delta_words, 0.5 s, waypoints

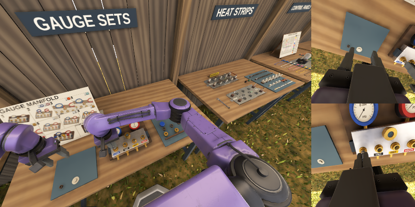R -225 549 222, 0 100 0, 89 0 45, 6. L -430 501 144, 0 100 0, 82 0 57, 50. Base. Camera 644, 0 72 70, 100 0 0

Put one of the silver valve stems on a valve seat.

R down 8 close 6 L right 0 B500500500
